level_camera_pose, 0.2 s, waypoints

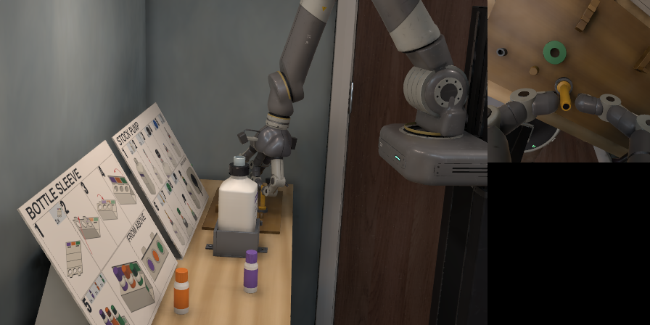R 64 512 1585, -18 98 -1, -40 -6 91, 17, tips 0 -23 157, 30 122 159, 0 17 159, -30 119 162. Camera 575, 1 27 96, 100 -3 0
R516628646482598499460494591017t500500500i500500500m500500500r500500500

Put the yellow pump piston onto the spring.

R516628646482598499460494591016t500501501i500503498m500502502r500504496
